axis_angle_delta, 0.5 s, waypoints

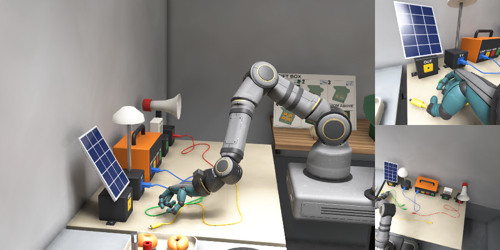R 538 234 33, 50 51 -71, 71 -70 0, 9, tips 14 24 91, 15 54 91, 5 36 62. Base. Camera 320 1362 579, 13 -96 -25, -99 -14 1

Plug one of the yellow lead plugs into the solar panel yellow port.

position: 0.3 1.2 -0.7; rotation: 0.68 -0.40 -0.62 0.2; gripper: 1.0; thumb: 0.0 -0.1 0.0; index: 0.0 0.1 0.0; middle: 0.0 0.0 0.0
base: 0.0 0.0 0.0
